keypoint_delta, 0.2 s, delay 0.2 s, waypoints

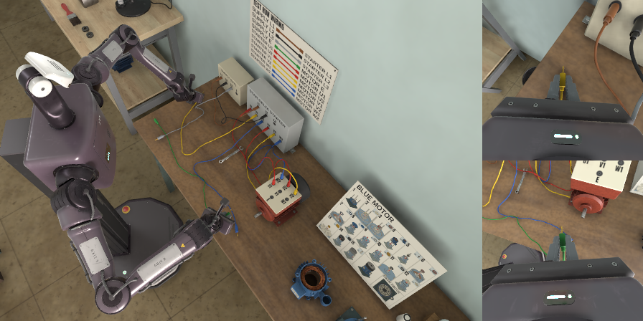R -59 1315 490, 29 83 49, 86 0 -51, 11. L -217 1503 1229, 30 75 59, 89 0 -45, 11. Base. Camera 1520, 0 87 49, 100 0 0

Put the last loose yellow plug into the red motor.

R500500500508500494490500505 L500490495490500505510500495 B500500500
